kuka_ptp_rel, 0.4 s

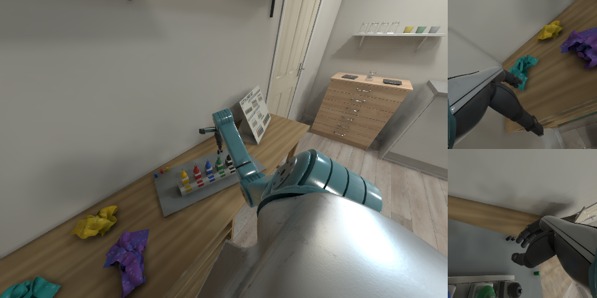R joints 27 28 32 97 -2 -94 21, 441 -602 913, -1 1 -100, 53 -85 -1, 23, tips 15 28 124, 24 65 125, 6 66 125. L joints 12 9 -17 144 0 -114 19, 374 179 914, -6 0 -100, -100 0 6, 96, tips 15 12 123, 21 -106 124, 4 -106 125. Torso joints 302. Base. Head -60 38. Camera 113 -75 1370, 39 -68 -61, -87 -50 0

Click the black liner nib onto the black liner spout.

R: PTP_REL {A1 4.22, A2 6.42, A3 -0.28, A4 -23.22, A5 10.54, A6 18.07, A7 -13.50}
L: PTP_REL {A1 -0.03, A2 0.02, A3 0.06, A4 0.00, A5 0.06, A6 0.03, A7 -0.01}
